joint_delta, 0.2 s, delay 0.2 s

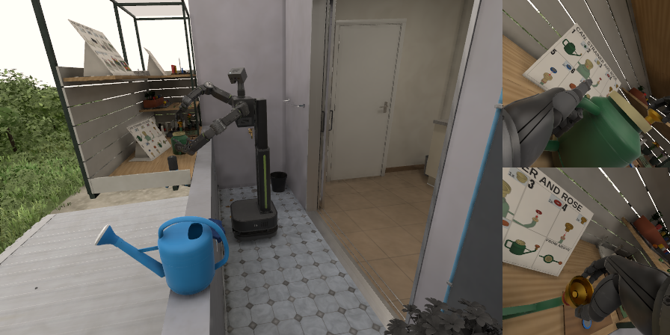R joints 125 12 -126 85 90 -75 104, 597 -82 233, 1 -1 -100, 80 -61 1, 42, tips 5 12 104, 21 67 105, 4 66 105, -8 36 47, -18 35 43. L joints 71 52 -109 74 43 46 124, 584 181 99, -4 -100 1, -100 4 -1, 0, tips 57 -79 67, 19 -36 49, 4 -35 44, -10 -35 44, -24 -39 54. Torso joints 786. Base. Camera 263 2242 594, -11 -93 -34, -99 13 -5

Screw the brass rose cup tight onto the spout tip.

R496494501491505495503485t506505500i499499500m499498500r500499500l500500500 L504501496503497492507500t497498500i500498498m500497499r500499498l500500498
